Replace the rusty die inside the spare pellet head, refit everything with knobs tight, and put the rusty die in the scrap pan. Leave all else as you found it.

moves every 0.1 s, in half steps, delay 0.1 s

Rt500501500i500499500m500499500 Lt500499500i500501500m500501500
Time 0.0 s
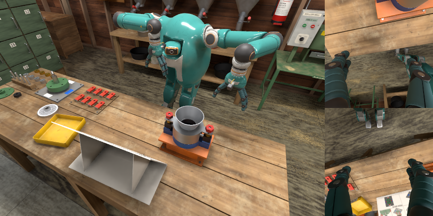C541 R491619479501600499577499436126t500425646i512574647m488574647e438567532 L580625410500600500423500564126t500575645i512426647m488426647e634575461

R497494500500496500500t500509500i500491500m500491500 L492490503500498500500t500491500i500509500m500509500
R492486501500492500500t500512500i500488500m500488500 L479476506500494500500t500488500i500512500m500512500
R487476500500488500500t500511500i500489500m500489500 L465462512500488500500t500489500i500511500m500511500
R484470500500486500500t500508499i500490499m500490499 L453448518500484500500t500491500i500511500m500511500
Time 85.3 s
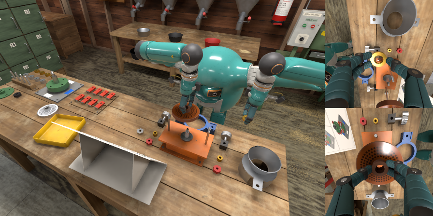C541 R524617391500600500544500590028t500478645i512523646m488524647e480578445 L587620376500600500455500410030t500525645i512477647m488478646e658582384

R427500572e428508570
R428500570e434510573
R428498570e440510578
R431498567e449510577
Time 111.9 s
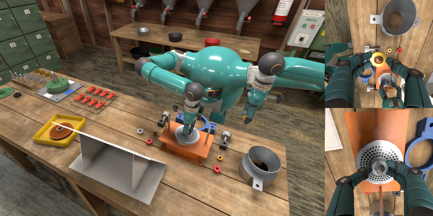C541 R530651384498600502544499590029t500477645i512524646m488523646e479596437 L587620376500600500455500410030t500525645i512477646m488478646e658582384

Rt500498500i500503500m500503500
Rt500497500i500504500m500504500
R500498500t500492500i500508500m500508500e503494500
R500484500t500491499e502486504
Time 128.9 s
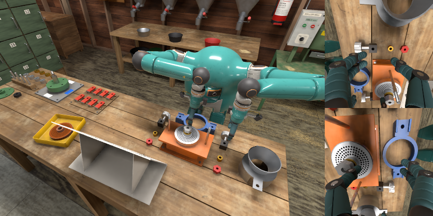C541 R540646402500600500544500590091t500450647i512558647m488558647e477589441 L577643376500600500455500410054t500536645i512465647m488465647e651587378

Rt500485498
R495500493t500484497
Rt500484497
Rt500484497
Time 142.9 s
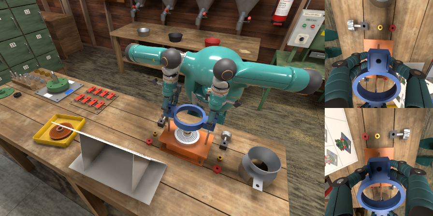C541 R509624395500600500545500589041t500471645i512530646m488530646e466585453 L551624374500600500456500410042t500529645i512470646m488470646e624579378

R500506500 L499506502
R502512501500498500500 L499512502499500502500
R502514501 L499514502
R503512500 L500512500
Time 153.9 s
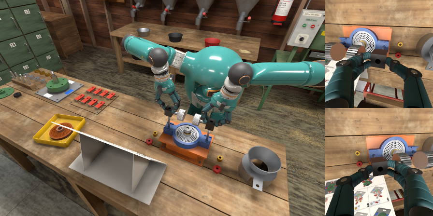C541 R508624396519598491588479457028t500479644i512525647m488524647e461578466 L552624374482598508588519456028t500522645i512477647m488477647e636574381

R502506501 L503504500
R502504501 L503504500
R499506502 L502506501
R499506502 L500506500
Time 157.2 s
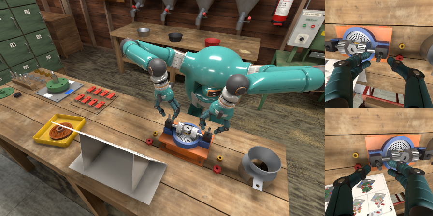C541 R508632396521597490588477458037t500473645i512527646m488527646e459582466 L552632374481598507587520456037t500528645i512473647m488473647e637577380

R456468520498450509500 L544468477494550498500
R445494524498436509500e486508519 L553496472493564496500
R449516522496430510500e486512517 L548518472491570495500
R459530517496428510500e487518509 L540530479490570494500
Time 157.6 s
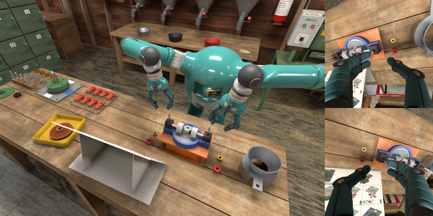C541 R500624400518598494597481486038t500472645i512527646m488527646e457582469 L560624371485598508571517432038t500528645i512473646m488473646e641577380

R474544512498428511500e490522499 L526542485490570494500
R485554505498430511500e492524493 L513552491491572495500
R490562499496430510500e494526489 L507562492491572495500
R493564499496430510500e495526488 L504566493490570496500
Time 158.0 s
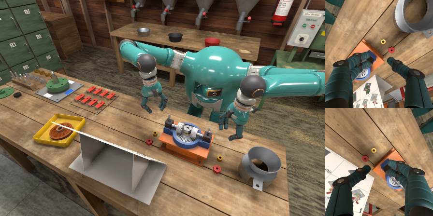C541 R492632403512599500591489539038t500472645i512527646m488527646e455587470 L567632366493600507526509404038t500528645i512473646m488473646e643582378

R496564499495430512500e494526492 L503566497490570496500
R497562500496434510500e495522493 L501562498493566496500
R497568500498452506500 L501568498494548498500
R497574500499476504500 L503574497496526499500
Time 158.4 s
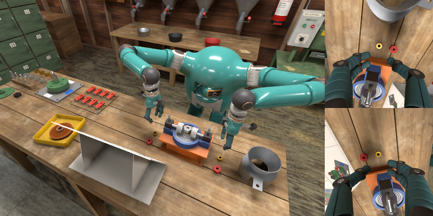C541 R491646403503600501559498580038t500472645i512527646m488527646e454592468 L568646365499600502473502404038t500528645i512473646m488473646e642588376

R497572500499490502500 L501572498
R500562500 L498562499500502500500e495518493
R500548500 L500548500
R500536500 L500534500
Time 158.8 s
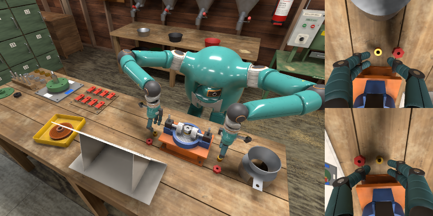C541 R490663403500600500544500590038t500472645i512527646m488527646e452599467 L568663364500600500456500410038t500528645i512473646m488473646e641594373

R499520502 L500520500
L500506500
hold
hold
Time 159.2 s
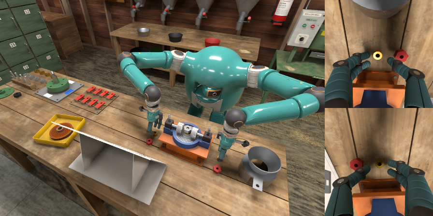C541 R490668403500600500544500590038t500472645i512527646m488527646e452601466 L568668365500600500456500410038t500528645i512473646m488473646e641596373

R501510498 L500510500
R504520498 L502520501
R504524498 L502526501
R501524498 L500524500
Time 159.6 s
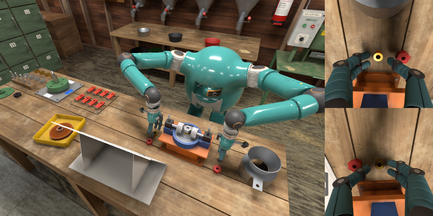C541 R490671403500600500544500590038t500472645i512527646m488527646e452602466 L569671365500600500456500410038t500528645i512473646m488473646e641597373

R500522500 L500520500
R500518500 L500516500
L500510500
hold
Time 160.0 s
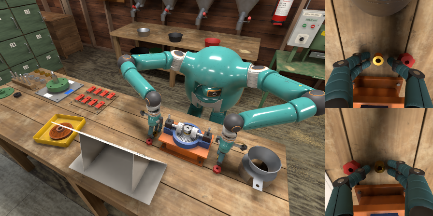C541 R491675403500600500544500590038t500472645i512527646m488527646e452605465 L569675365500600500456500410038t500528645i512473646m488473646e641599372

hold
Rt500503500i500496500m500496500 Lt500496500i500504500m500504500
Rt500504500 Lt500495500
Ri500496500m500496500 Li500504500m500504500
Rt500504500i500496500m500496500 Lt500495500i500504500m500504500
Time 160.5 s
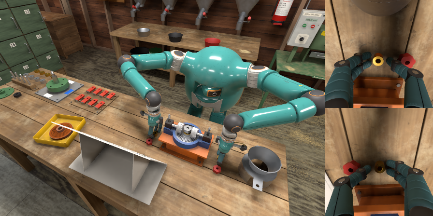C541 R491675403500600500544500590032t500475645i512524646m488524646e452605465 L569675365500600500456500410031t500524645i512476646m488476646e640599372

Rt500504500i500496500m500496500 Lt500496500i500504500m500504500
Rt500504500i500496500m500496500 Lt500495500i500504500m500504500
Rt500504500i500496500m500496500 Lt500496500i500504500m500504500
Rt500504500i500496500m500496500 Lt500496500i500504500m500504500
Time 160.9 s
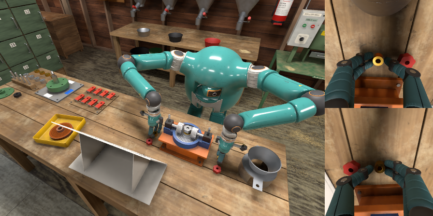C541 R491675403500600500544500590025t500479645i512521646m488521646e452605465 L569675365500600500456500410023t500520645i512480646m488480646e640599372

Rt500504500i500496500m500496500 Lt500496500i500504500m500504500
Rt500504500i500496500m500496500 Lt500501500i500504500m500504500
Rt500499500i500501500m500496500 Lt500498499i500501499m500501499
Ri500501500m500499500 Lt500491497i500506498m500505498
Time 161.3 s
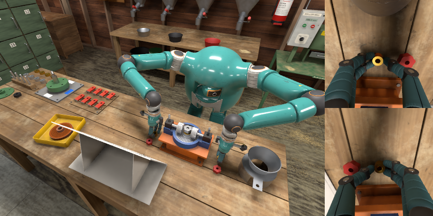C541 R491675403500600500544500590017t500482645i512517647m488516647e452605465 L569675365500600500456500410018t500518646i512483647m488483647e641599372

Rt500506498i500495499m500497499 Lt500484494i500509497m500509497
Rt500512496i500491497m500494497 Lt500484493i500511496m500511496
R500498500t500509497i500494498m500496498 L500496500i500512496m500512496
R500482500t500508497i500493498m500495498e502484501 L500482500t500486494i500513496
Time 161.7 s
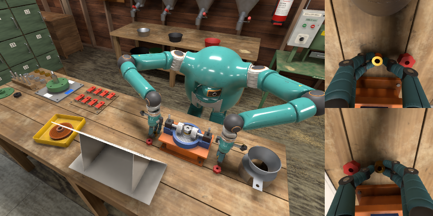C541 R491675403500600500544500590015t500483645i512517647m488515646e452605465 L569675365500600500456500410014t500515645i512483646m488483646e641599372

R500460500t500509496i500492497m500494498 L500462500
R499438502t500510496i500491497m500493498 L500438500
R499422502 L499422502
R500406500t500511496i500489496m500491497 L499406502
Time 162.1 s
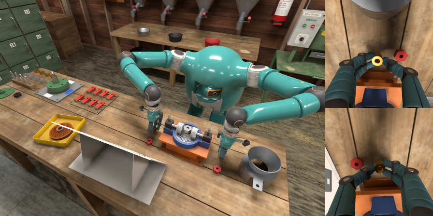C541 R490665403500600500544500590015t500484645i512517647m488515646e452600466 L569665365500600500456500410014t500515645i512483647m488484646e641596373

R502396501t500513495i500488496m500490496e510456506 L499396502
R502392501t500514494i500487495m500489496e515452505 L499392502e497456516
R504394501e517456499 L497394503e493454518
R515396495e523458488 L487396509
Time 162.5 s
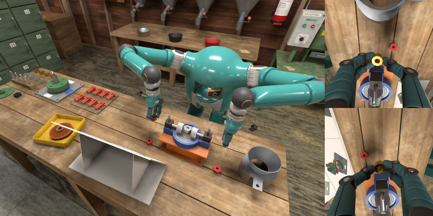C541 R490645403500600500544500590014t500484645i512517646m488515646e454591468 L568645365500600500456500410014t500515645i512483647m488484646e642587376

R529408488m500490496e529464475 L473408516
R549438477e536472462 L452438525
R566472470e542478452 L437470533
R562494471 L438494531
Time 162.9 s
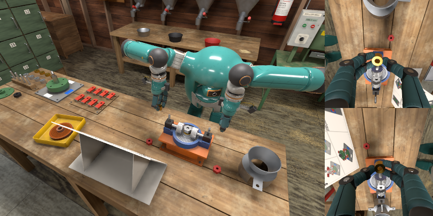C541 R497625400500600500544500590014t500484645i512517646m488514646e460583463 L562626369500600500456500410014t500515645i512483647m488484646e635579379

R549502477 L449504525
R530512486 L468514515
R514520493 L486518507
R504516498 L497514503
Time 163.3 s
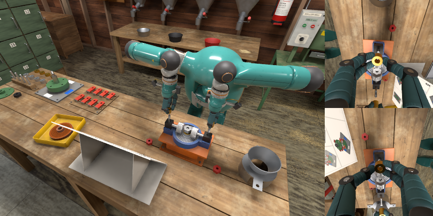C541 R508626395500600500544500590014t500484645i512517646m488514646e466582455 L551627374500600500456500410014t500515645i512483647m488484646e625578379

hold
hold
hold
R501504498 L500504497
R503508497 L498510496
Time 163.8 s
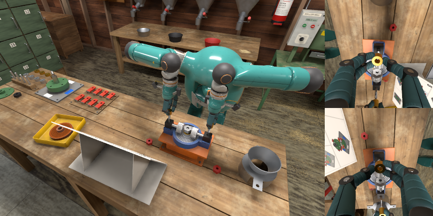C541 R509627395500600500544500590014t500484645i512517646m488514646e466583455 L551628375500600500456500410014t500515645i512483647m488484646e625578378

R501510498 L500512497
R500510500 L500512500
R500512500 L500512500
R500514500 L500514500i500513495
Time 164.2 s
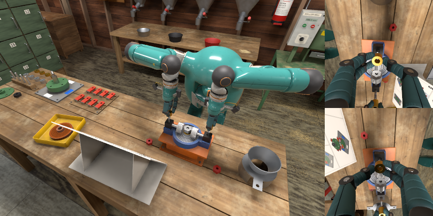C541 R509629395500600500544500590014t500484645i512517646m488514646e466584454 L551630374500600500456500410014t500515645i512483647m488484646e625579378

R500510500
L500502500
hold
hold
